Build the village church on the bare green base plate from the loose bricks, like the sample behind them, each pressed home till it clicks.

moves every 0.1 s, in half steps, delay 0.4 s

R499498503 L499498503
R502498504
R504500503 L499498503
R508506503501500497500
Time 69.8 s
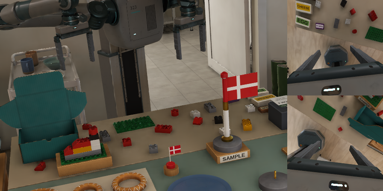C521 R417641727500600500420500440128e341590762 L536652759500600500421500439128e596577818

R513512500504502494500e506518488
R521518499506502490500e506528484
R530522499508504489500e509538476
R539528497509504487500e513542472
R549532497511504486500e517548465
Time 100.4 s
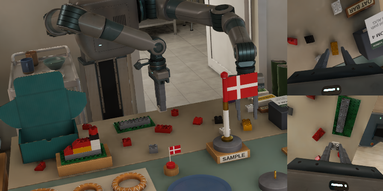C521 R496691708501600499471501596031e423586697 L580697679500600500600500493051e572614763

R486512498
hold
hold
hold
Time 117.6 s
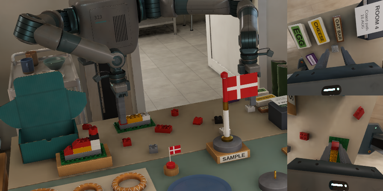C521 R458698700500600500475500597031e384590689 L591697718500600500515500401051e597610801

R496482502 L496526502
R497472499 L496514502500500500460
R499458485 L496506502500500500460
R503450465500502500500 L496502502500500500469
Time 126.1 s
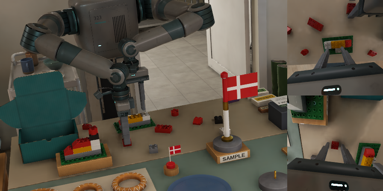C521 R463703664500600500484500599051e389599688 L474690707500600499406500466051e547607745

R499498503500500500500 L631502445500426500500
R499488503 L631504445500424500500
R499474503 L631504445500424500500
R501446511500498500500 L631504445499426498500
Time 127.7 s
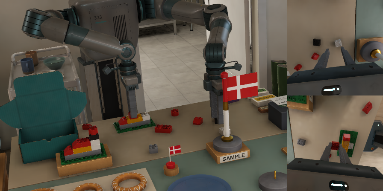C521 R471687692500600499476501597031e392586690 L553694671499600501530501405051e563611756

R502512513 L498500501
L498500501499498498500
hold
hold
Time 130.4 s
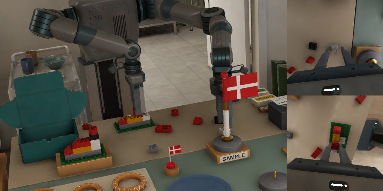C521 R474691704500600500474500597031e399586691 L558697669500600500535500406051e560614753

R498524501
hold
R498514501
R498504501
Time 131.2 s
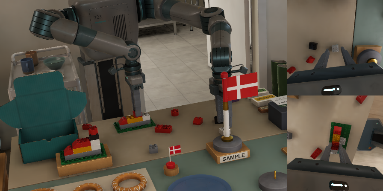C521 R474693704500600500474500597031e399587690 L557697669500600500535500406051e560615753

hold
hold
R497500504500500500520 L496514502
L495528503
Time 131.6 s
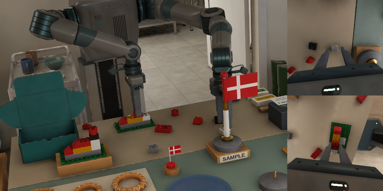C521 R474693704500600500474500597031e399587690 L558697669500600500535500406051e560615753

L495538503500502500500
R498494501 L497538504
R499484503 L499528503
R497472504500498500500 L500516504498500501460
R486460513500494500500 L497504504498500501460
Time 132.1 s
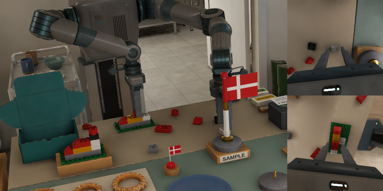C521 R474693704500600500474500597051e399587690 L557699669500600500535500406051e560616753

R473450522500488500500 L497500504500500500461
R454456537500476500500e462466505 L496500502500500500500
R438470547500466500500 L496498502
R426488555500458500500 L496484502
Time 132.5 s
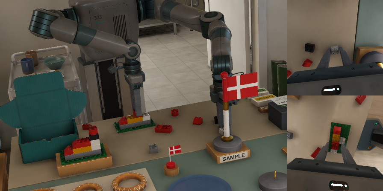C521 R473691704500600500474500597051e398586691 L557704669500600500535500406031e559619753

R423498557500452500500 L497466504
R418504552501450502500 L489432510
R415504545501450502500 L475406516
R412506533501450502500e430502502 L444400531500502500500
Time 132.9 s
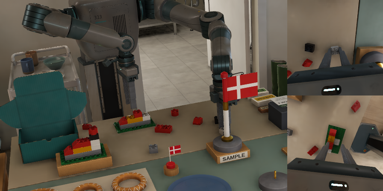C521 R468685709500600500464500593051e393581691 L557704669500600500535500406031e559619753

R408506521501452502500 L415410545500504500500
R406506507501452502500 L390436557500506500500e521448517
R407506495501452502500 L373460564e511460510
R408508484501450502500 L366478568503506501500e504474505
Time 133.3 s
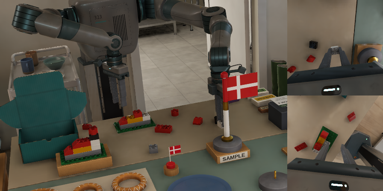C521 R454685717500600500439500579051e384580691 L555694670500600499535499406031e562614754

R410508474501450502500 L363488570e497488499
R415510465500450500500e395522521 L361492570501506502500e489490490
R418520463500452500500e391548523 L361496570e482492484
R426534466500456500500e404560521 L361494570501506502500e473490480
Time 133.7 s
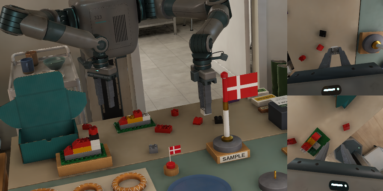C521 R440686718500600500420500560051e370581693 L538684678501600499532499405031e567604758

R437546470499460503500e429558514 L362492568
R455548479499472503500e457552507 L362494568501506502500
R474540488499482503500e474544501 L366498568
R489526496e490528498 L376504565501504502500
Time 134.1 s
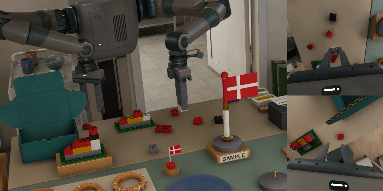C521 R426689713501600500407500536051e353584696 L517683689501600499530499404031e566602758

Re499520498 L391508559
L419514545501502502500
L446518530
L473516517
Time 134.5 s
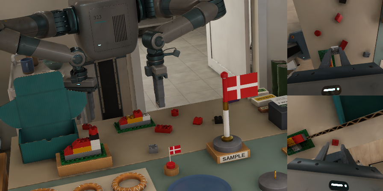C521 R419696709500600500402500522051e343593698 L495683699501600499527499404031e560599754

L488512508
hold
hold
hold
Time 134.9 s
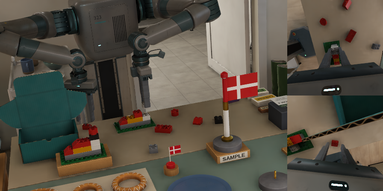C521 R419697709500600500402500521051e343595698 L483685706500600500526499403031e554600750

hold
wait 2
R504498503 L504500503
hold
hold
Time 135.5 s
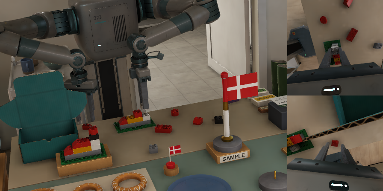C521 R419697709500600500402500521051e343595698 L482686706500600500526500403031e553601749

hold
R502498504
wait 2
L499514503
L496528502
L496532502
L496524500
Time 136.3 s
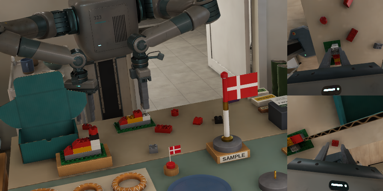C521 R419697709500600500402500521051e343595698 L482686706500600500526500403031e554601749

L498514501
L499512503
L499514503
L499518503
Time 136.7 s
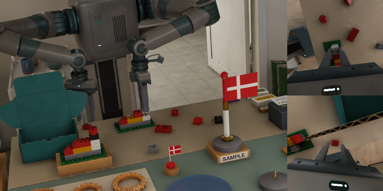C521 R419697709500600500402500521051e343595698 L481690706500600500526500403031e553603749

L499522503
L501528502
hold
hold
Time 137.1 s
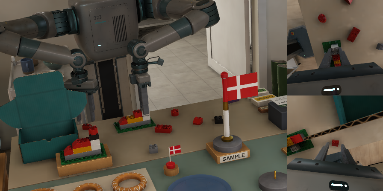C521 R419697710500600500402500521051e343595698 L481692706500600500526500403031e553605748

L501514502
L502504504
L500502504
hold
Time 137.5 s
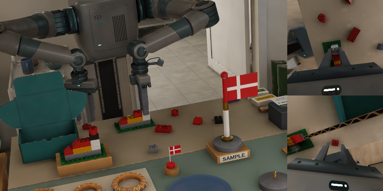C521 R419697710500600500402500521051e343595698 L481693706500600500526500403031e552606748

hold
hold
L499500503500500500520
R501498502
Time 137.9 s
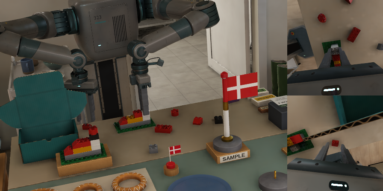C521 R419697709500600500402500521051e343595698 L481693706500600500526500403031e552606748

hold
L501494502
L502482504
L505468502
L522456500
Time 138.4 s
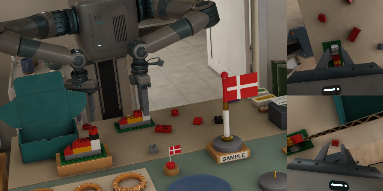C521 R419697709500600500402500521051e343595698 L481693706500600500526500403051e552606748

L547450497500502500500
L587460492500506500500
L619472486500512500500
L643488483500516500500e577494559
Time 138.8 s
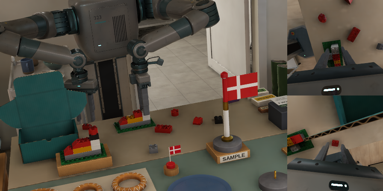C521 R419697709500600500402500521051e343595698 L481692706500600500526500403051e553605748

L652500484500518500500
L654506484500518500500
L655508482500518500500
L656508484500518500500
